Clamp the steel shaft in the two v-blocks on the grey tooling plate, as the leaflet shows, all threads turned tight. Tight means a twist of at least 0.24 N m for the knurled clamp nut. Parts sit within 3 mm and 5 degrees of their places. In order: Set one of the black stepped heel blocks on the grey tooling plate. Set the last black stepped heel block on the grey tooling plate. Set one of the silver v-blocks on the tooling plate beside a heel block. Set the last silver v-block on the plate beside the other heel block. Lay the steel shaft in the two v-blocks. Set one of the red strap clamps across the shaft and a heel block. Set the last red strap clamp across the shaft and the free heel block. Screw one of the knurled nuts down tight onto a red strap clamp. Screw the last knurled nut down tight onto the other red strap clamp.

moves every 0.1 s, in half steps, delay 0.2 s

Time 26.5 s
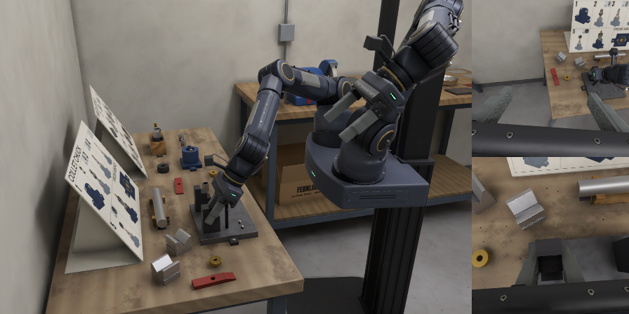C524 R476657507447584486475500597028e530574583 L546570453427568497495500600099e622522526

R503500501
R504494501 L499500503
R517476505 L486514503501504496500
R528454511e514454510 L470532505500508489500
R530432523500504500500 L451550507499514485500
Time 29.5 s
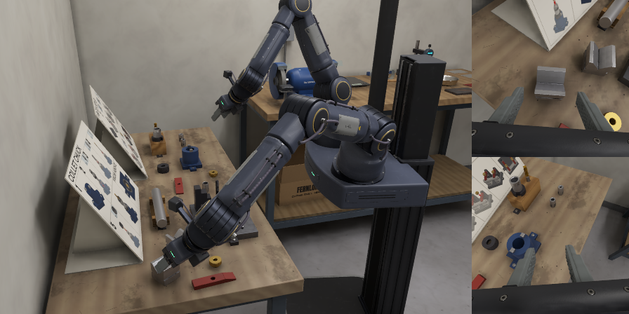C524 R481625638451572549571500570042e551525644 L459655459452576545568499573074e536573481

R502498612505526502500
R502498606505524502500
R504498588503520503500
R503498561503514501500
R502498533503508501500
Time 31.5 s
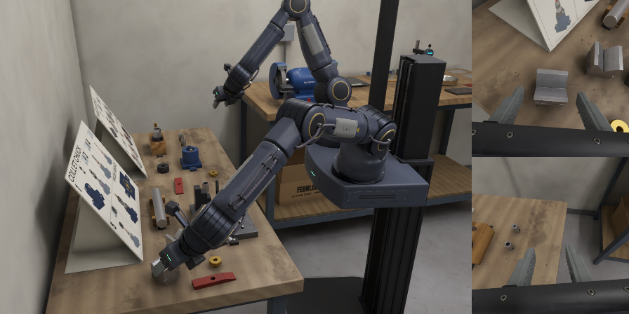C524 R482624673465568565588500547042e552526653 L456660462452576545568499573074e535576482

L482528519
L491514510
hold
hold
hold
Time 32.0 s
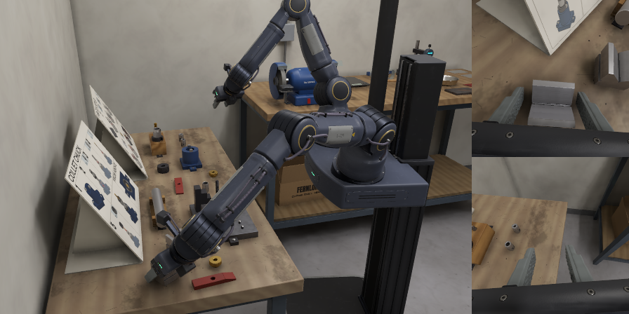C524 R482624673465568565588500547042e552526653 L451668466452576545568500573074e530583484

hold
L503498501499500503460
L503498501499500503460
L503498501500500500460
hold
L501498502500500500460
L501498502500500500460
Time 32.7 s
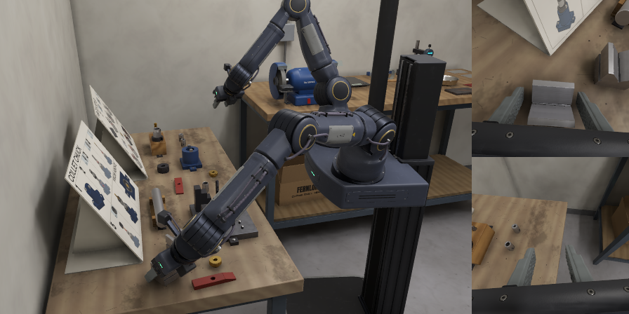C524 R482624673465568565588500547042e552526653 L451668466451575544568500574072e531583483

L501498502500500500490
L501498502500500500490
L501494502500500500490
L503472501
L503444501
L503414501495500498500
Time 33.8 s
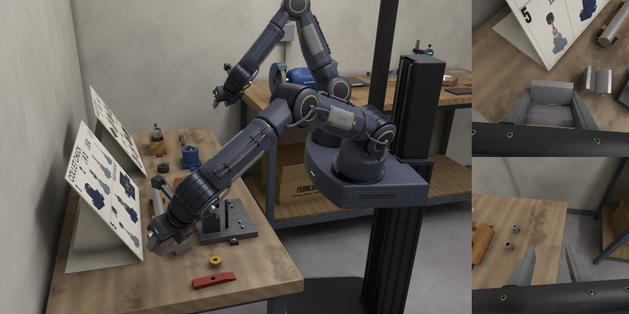C524 R482624673465568565588500547042e552526653 L451645466456581540568500574050e532568489

L519432570497476497500
L523458587500468500500
L527480597501464502500
L527488597501464502500
L524492602503464503500
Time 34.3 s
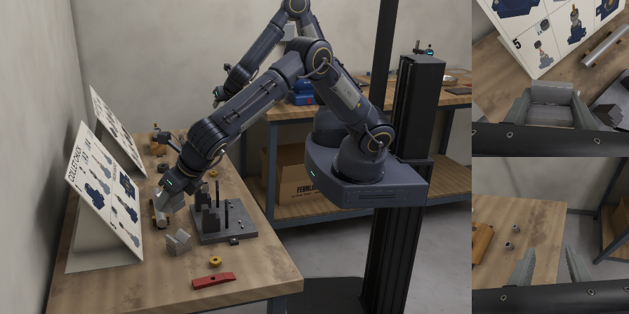C524 R482624673465568565588500547042e552526653 L456627485451583525547501588050e543540507

L522494596502464506500
L526494595502464506500
L533492597503464508500
L539494596501466508500
L546496592500466506500
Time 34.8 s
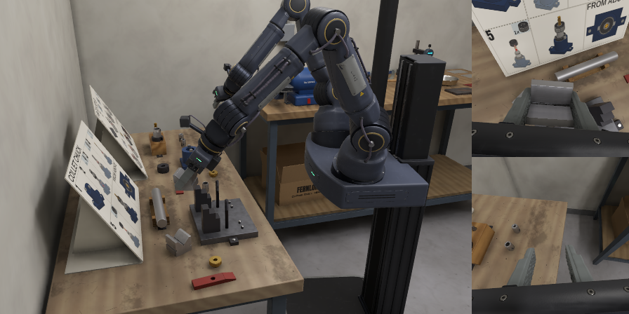C524 R482624673465568565588500547042e552526653 L462627509442581510517500599050e552529519

L555498588499468504500
L562502584499470504500
L568514577499472504500
L567530563499476504500
L562556541497484503500
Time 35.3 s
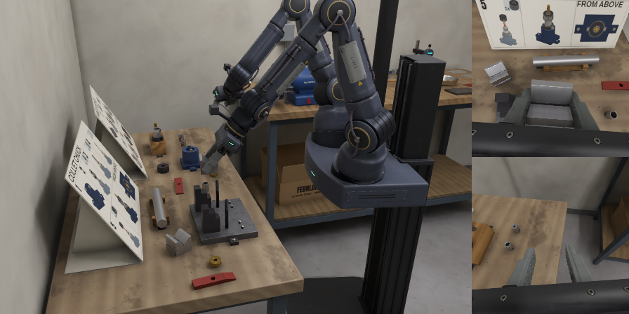C524 R482624674465568565588500547042e552526653 L478629535437577490484500599050e564522547

L553578523498490501500
L535586509e409540450
L521588505501500502500e395554445
L510570503e413554455
L507552502e437546467
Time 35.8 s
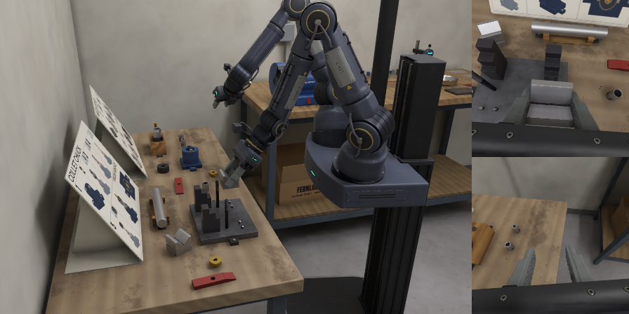C524 R482624674465568565588500547042e552526653 L489647541437576483475501597050e553527545

L503522501
hold
hold
hold
hold
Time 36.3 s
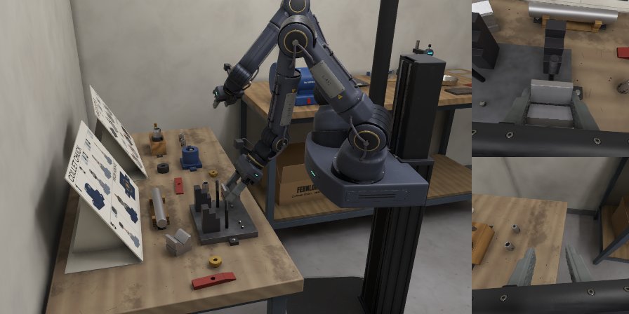C524 R482624674465568565588500547042e552526653 L490657542436575483475501597050e538537538

hold
L501494497
hold
hold
L504496499
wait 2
L504506501501500502500
L504516501501500504500e476526487
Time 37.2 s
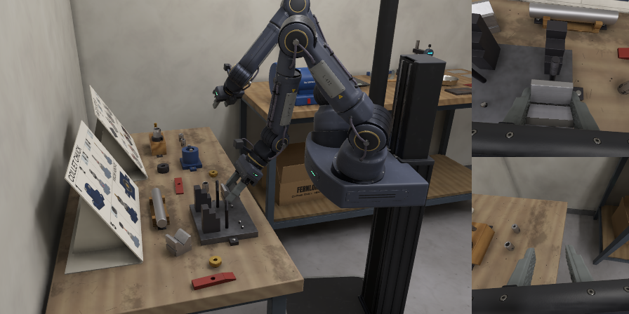C524 R482624674465568565588500547042e552526653 L490657541436575483475501597050e538537538

L503518501e475530484
L503514501e480522486
L504512501e483520489
L504510499e485520488
L502506499e492514490
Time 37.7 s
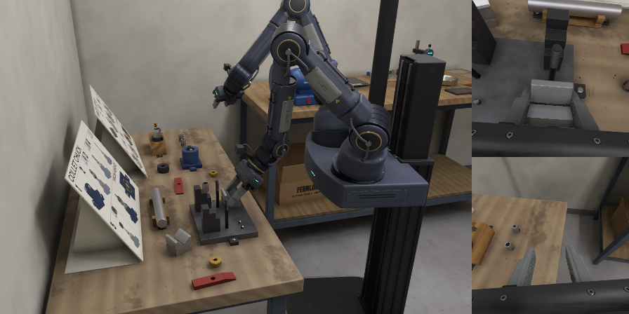C524 R482624674465568565588500547042e552526653 L490662542435575483475500597050e533541535

hold
hold
hold
L502502499500500500524
hold
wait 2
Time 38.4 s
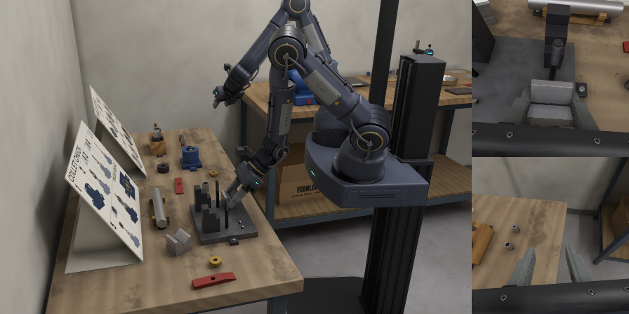C524 R482624674465568565588500547042e552526653 L490663541435574483475500597050e531544533

hold
hold
L511488502e507494489
L525470506e522480477
L535446509
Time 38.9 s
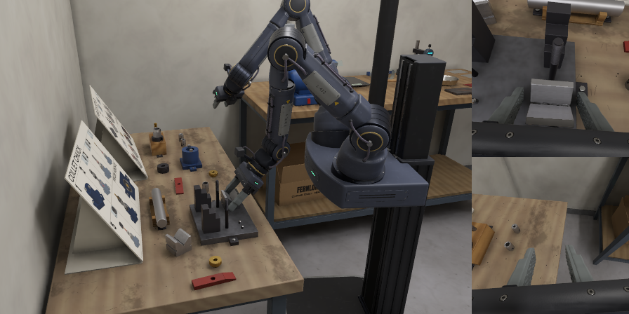C524 R482624674465568565588500547042e552526653 L490663542435574483475500597074e531544533

L535424509
L511416500500502500500
L471418489500504500500
L440434471500514500500
L428452447500526500500
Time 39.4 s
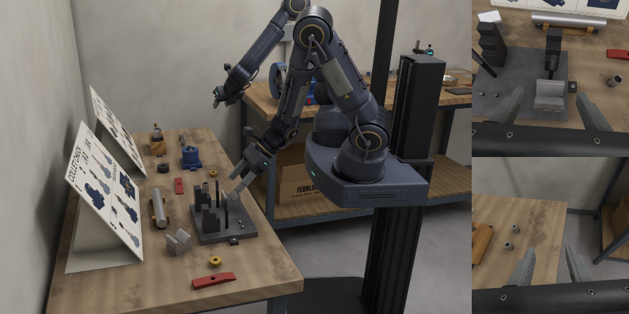C524 R482624674465568565588500547042e552526653 L494644542435574484477500597074e551528527

L434472430502532499500
L445484424501536497500
L458494424499538496500
L466500425500538494500
L475500424498536490500
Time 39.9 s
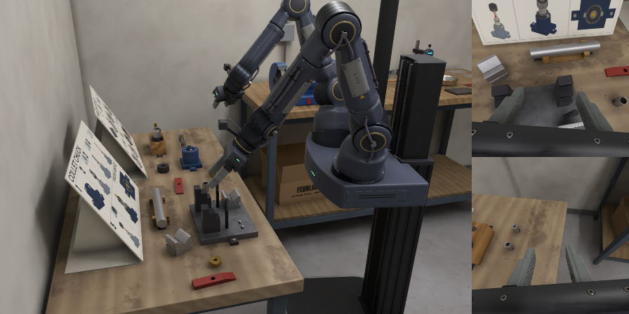C524 R482624674465568565588500547042e552526653 L478637527434575502503500600074e558527514

L483500430498534488500
L487500435497534486500
L491500435495534485500
L494502432493534486500
L498502430493534488500
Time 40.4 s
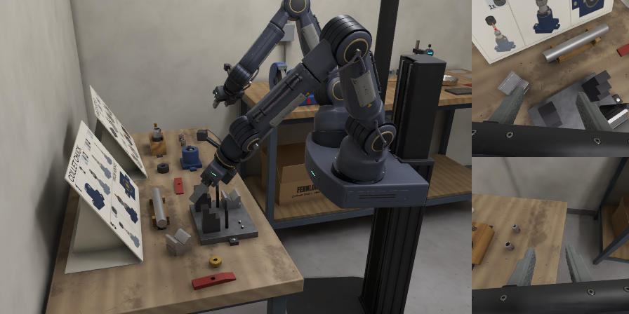C524 R482624673465568565588500547042e552526653 L471637507447582520536500593074e560534498

L498504430495536491500
L496508429499536496500
L496516436504534505500
L497528450514528514500
L498540465520520520500
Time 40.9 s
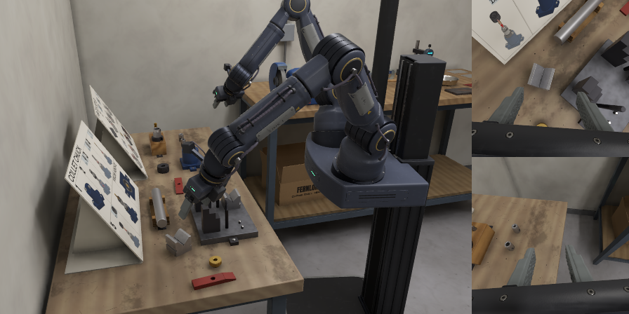C524 R482624673465568565588500547042e552526653 L470639488463587532565500576074e554543489

L497554475523514523500
L498556488520508520500e506580440
L501554496513504512500
L503538501506502506500
L501516504
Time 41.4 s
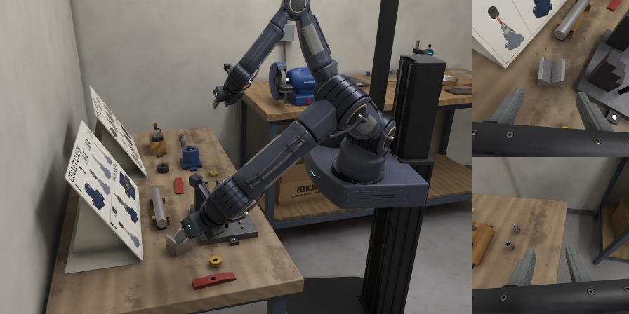C524 R482624673465568565588500547042e552526653 L469654480455572553576500565074e554565471

hold
hold
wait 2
L501498504
hold
hold
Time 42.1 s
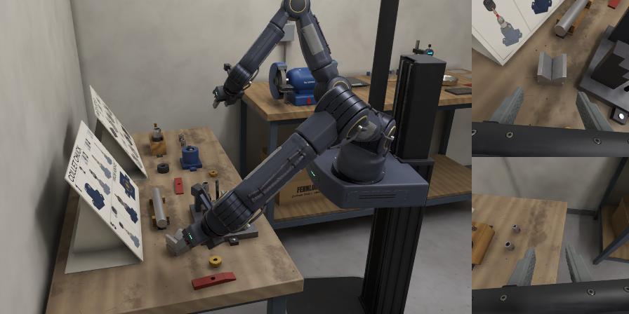C524 R482624673465568565588500547042e552526653 L469656480454571554576500565074e554567470

hold
L493512515
L480528528
L474538535
L474540535
L477534530
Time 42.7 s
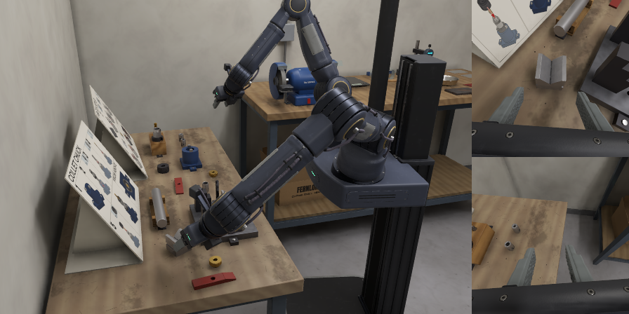C524 R482624673465568565588500547042e552526653 L466659483454571554576500565074e552569471

L483526523
L490512514
hold
hold
L503498501
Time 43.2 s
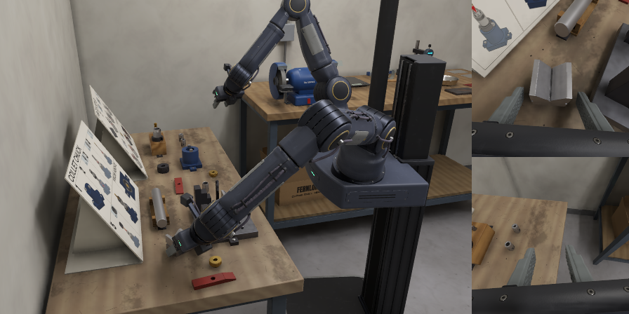C524 R482624673465568565588500547042e552526653 L461668490455571554576500565074e546575472

L503498501498500501460
L503498501498500501460
L503498501500500500460
L503498501500500500460
L501498502500500500460
L503498501500500500490
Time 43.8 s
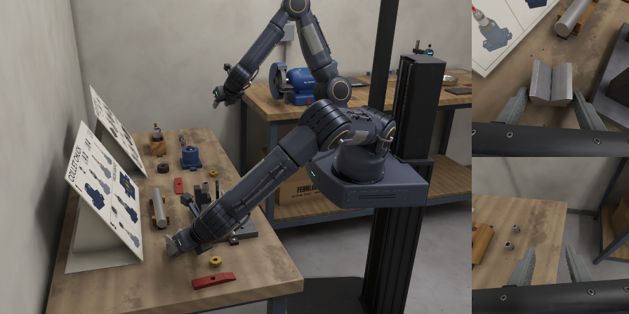C524 R482624673465568565588500547042e552526653 L461668490454571554576500565056e546575472

L503494501500500500490
L503474501500500500490
L501446502
L499416503
L503398503
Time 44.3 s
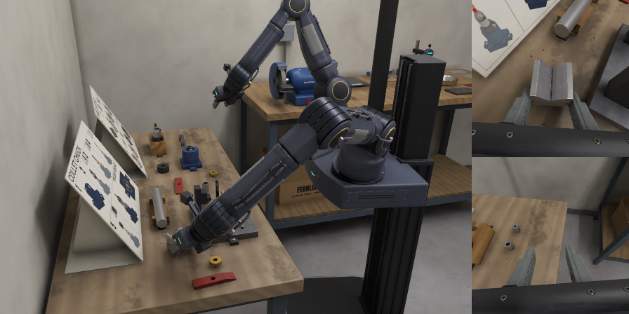C524 R482624673465568565588500547042e552526653 L461665490455572553576500565050e546574472

L510390505501502502500
L520396510501506502500
L545418524503516501500
L571438538503524501500
L589464546501528502500
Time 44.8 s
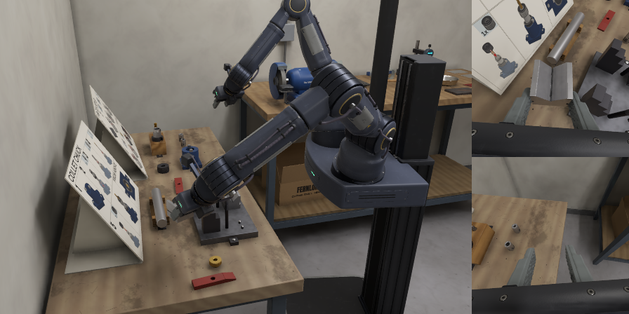C524 R482624673465568565588500547042e552526653 L464640491456571555578500562050e552557478

L599482551501530502500e549468499
L601496550503530501500
L599504549503530501500
L591524546503530501500
L578548538502526499500
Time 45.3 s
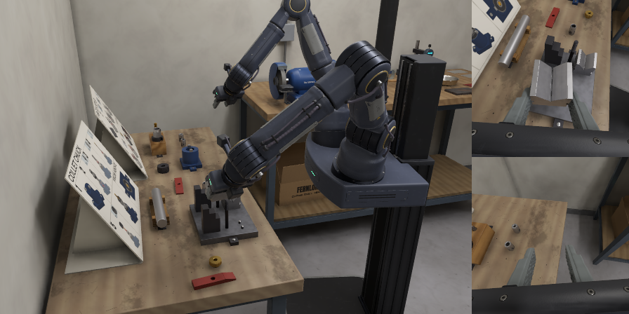C524 R482624673465568565588500547042e552526653 L491634505474571565593501536050e567544480

L547572523502514499500
L519584510
L505572502
L502550499
L503524501
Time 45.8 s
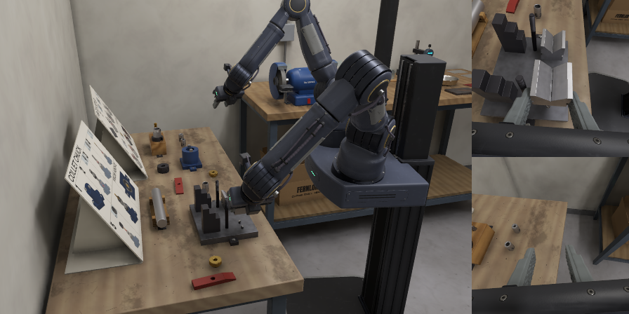C524 R482624673465568565588500547042e552526653 L502651510482571568597500525050e565550476

L503504501
hold
hold
L503504501503502501500
L503516501504502501500
L503518501
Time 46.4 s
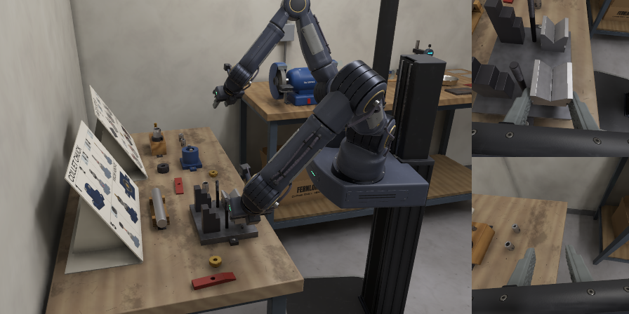C524 R482624673465568565588500547042e552526653 L502657510482571568597500525050e562554473

L502512499
L503510501
L503508501
L503504501
hold
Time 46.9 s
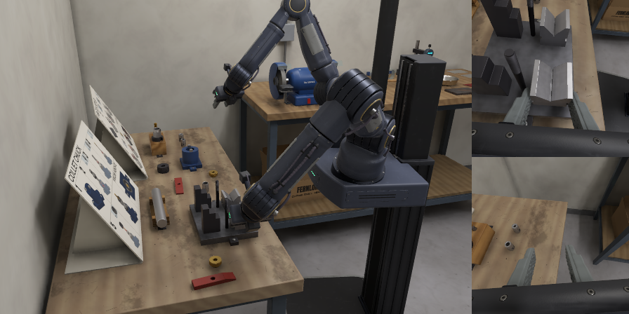C524 R482624673465568565588500547042e552526653 L502662510483570569597500524050e560559471

hold
L501500502500500500510
L501500502500500500507
hold
hold
hold
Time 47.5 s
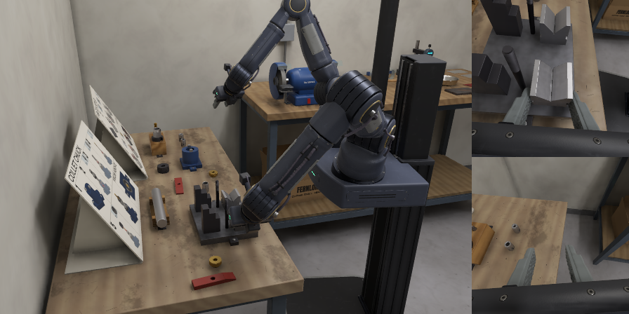C524 R482624673465568565588500547042e552526653 L502663510483570569597500524058e560559471

hold
L505490492
L510472475
L513448465
L510428464e535460513
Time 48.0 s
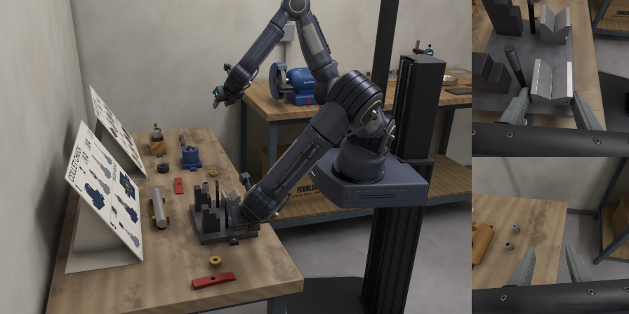C524 R482624673465568565588500547042e552526653 L502661509483570569597500524057e560559471

L502414476
L488404496499500503500
L460420519
L431448533497500503500
L411474541495500504500
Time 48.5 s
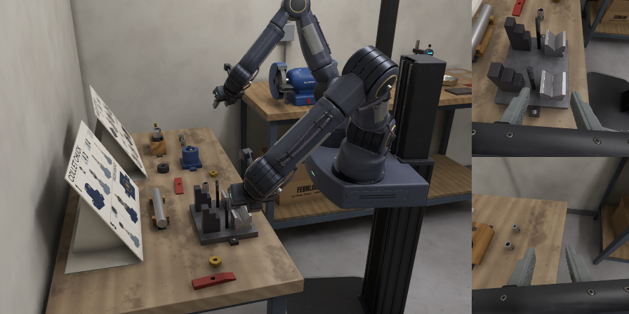C524 R482624673465568565588500547042e552526653 L499639504482571568597501525057e568546478

L401490544494500506500
L404498546494500506500
L404500546494498506500
L403500544494498506500
L403500544494498506500e434536524
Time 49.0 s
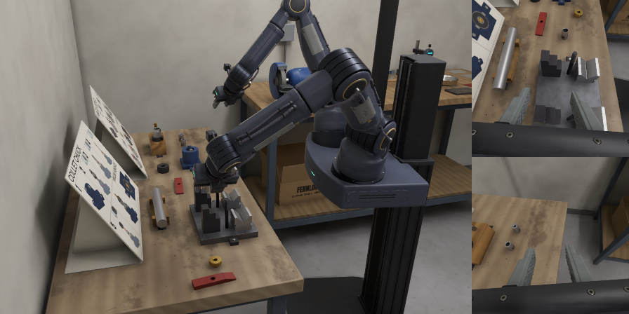C524 R482624673465568565588500547042e552526653 L476635514479573565597506524057e556549481

L405504543494498506500e433542526
L405516543494498506500
L418538538495498504500
L436562530495500504500
L459570517
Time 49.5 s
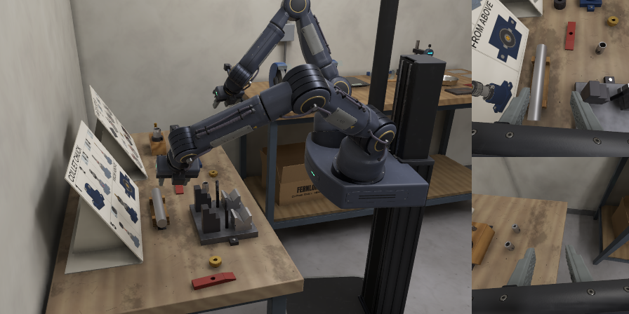C524 R482624673465568565588500547042e552526653 L450638526475575561596512525057e538559489

L481564507499498503500
L496542501
L502518499
hold
hold
